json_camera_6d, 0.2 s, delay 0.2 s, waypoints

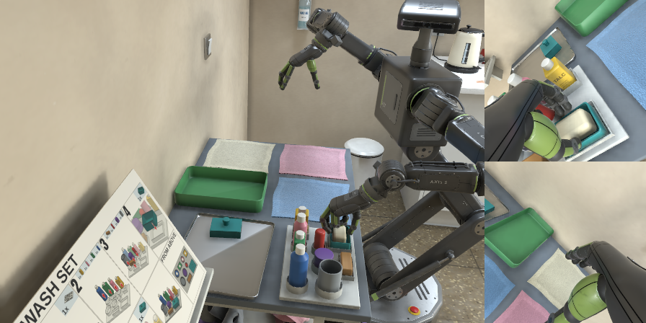R 193 -253 1481, -1 88 47, -100 2 -5, 96, tips 15 -12 123, 21 106 124, 4 106 125, -13 107 122, -28 104 102. L 275 190 1248, -4 89 46, 98 11 -14, 43, tips 15 -18 125, 24 -76 125, 7 -76 126, -10 -41 61, -22 -39 56. Base. Camera 818, 1 -88 -47
{"right": {"position": [0.193, -0.253, 1.481], "rotation": [0.047, 0.474, -0.879, -0.999, 0.016, -0.045], "gripper": 0.096, "thumb": [0.015, -0.012, 0.123], "index": [0.021, 0.106, 0.124], "middle": [0.004, 0.106, 0.125], "ring": [-0.013, 0.107, 0.122], "little": [-0.028, 0.104, 0.102]}, "left": {"position": [0.275, 0.190, 1.248], "rotation": [0.177, -0.442, 0.879, 0.983, 0.115, -0.140], "gripper": 0.043, "thumb": [0.015, -0.018, 0.125], "index": [0.024, -0.076, 0.125], "middle": [0.007, -0.076, 0.126], "ring": [-0.010, -0.041, 0.061], "little": [-0.022, -0.039, 0.056]}, "base": [0.000, 0.000, 0.000]}

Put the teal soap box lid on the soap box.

{"right": {"position": [0.193, -0.253, 1.482], "rotation": [0.048, 0.473, -0.880, -0.999, 0.015, -0.046], "gripper": 0.096, "thumb": [0.015, -0.012, 0.123], "index": [0.021, 0.106, 0.124], "middle": [0.004, 0.106, 0.125], "ring": [-0.013, 0.107, 0.122], "little": [-0.028, 0.104, 0.102]}, "left": {"position": [0.269, 0.149, 1.230], "rotation": [0.168, -0.437, 0.883, 0.985, 0.106, -0.135], "gripper": 0.044, "thumb": [0.015, -0.017, 0.124], "index": [0.024, -0.077, 0.125], "middle": [0.007, -0.076, 0.126], "ring": [-0.010, -0.041, 0.065], "little": [-0.021, -0.039, 0.059]}, "base": [0.000, 0.000, 0.000]}
